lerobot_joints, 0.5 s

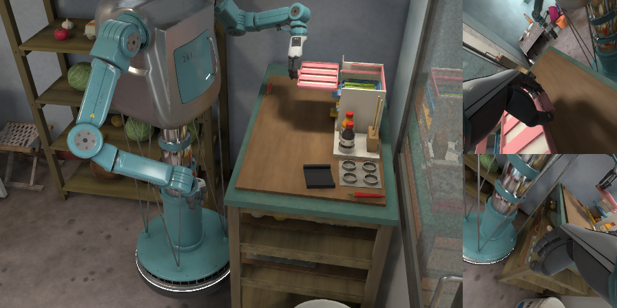R joints 3 50 -40 97 81 -54 -84, 251 -237 774, 0 0 -100, -10 100 0, 19, tips 15 30 124, 24 64 125, 6 64 126. L joints -13 46 27 114 84 -91 -67, 314 388 991, 9 3 -100, -32 95 1, 42, tips 16 -18 124, 24 -75 125, 6 -75 125. Torso joints 413. Base. Camera 959 -1175 1836, -42 69 -59, 87 50 -3
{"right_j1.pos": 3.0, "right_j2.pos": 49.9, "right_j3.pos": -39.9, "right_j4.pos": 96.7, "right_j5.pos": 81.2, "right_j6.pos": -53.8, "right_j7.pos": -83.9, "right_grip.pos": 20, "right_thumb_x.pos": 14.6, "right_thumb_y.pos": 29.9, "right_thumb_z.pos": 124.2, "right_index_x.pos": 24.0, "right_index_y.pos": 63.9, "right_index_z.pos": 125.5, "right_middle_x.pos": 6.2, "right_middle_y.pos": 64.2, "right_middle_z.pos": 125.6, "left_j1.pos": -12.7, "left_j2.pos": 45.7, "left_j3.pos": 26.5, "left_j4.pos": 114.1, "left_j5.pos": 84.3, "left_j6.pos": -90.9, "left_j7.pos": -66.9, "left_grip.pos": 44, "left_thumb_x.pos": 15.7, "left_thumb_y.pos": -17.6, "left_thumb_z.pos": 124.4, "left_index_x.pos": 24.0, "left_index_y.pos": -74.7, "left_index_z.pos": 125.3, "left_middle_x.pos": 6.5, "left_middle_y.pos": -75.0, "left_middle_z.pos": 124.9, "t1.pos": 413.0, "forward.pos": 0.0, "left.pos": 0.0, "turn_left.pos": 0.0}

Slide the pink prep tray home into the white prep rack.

{"right_j1.pos": 3.0, "right_j2.pos": 49.9, "right_j3.pos": -39.9, "right_j4.pos": 96.7, "right_j5.pos": 81.2, "right_j6.pos": -53.8, "right_j7.pos": -84.0, "right_grip.pos": 20, "right_thumb_x.pos": 14.7, "right_thumb_y.pos": 29.5, "right_thumb_z.pos": 124.4, "right_index_x.pos": 24.0, "right_index_y.pos": 63.7, "right_index_z.pos": 125.4, "right_middle_x.pos": 6.1, "right_middle_y.pos": 64.2, "right_middle_z.pos": 125.6, "left_j1.pos": -7.9, "left_j2.pos": 47.2, "left_j3.pos": 22.9, "left_j4.pos": 109.3, "left_j5.pos": 84.5, "left_j6.pos": -90.2, "left_j7.pos": -68.3, "left_grip.pos": 28, "left_thumb_x.pos": 19.2, "left_thumb_y.pos": -55.3, "left_thumb_z.pos": 111.9, "left_index_x.pos": 21.8, "left_index_y.pos": -53.9, "left_index_z.pos": 120.3, "left_middle_x.pos": 5.6, "left_middle_y.pos": -55.2, "left_middle_z.pos": 117.8, "t1.pos": 413.1, "forward.pos": 0.0, "left.pos": 0.0, "turn_left.pos": 0.0}
